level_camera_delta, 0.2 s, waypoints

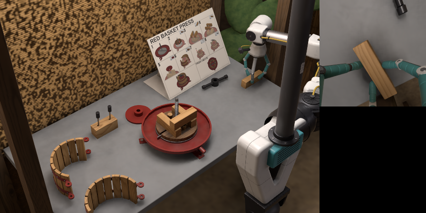R 430 1388 1768, 0 100 0, 34 0 94, 43, tips 0 -28 199, 24 14 199, -24 14 199. Base. Camera 1422, -1 66 75, 100 1 0

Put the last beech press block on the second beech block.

R500500500500500500478t500505500i494496499m506497500 B500500500
